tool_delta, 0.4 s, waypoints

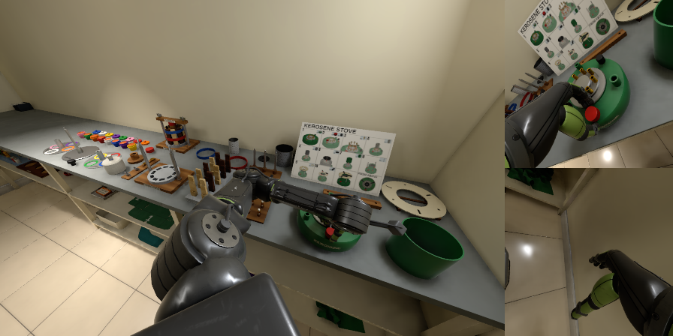R 317 926 -304, -1 97 -22, 88 12 46, 96, tips 15 -12 123, 21 106 124, 4 106 125, -13 107 122, -28 104 102. L 262 490 335, 0 100 0, -30 0 -95, 40, tips 15 -19 124, 24 -74 125, 6 -74 125, -10 -40 66, -22 -39 60. Base. Head 66 35. Camera 1436, 0 57 82, 100 0 0

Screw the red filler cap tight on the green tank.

R500500500t500500500i500500500r500500500 L500500500500500500487t500493500i500507500m500507500r500500500l500500500 B500500500
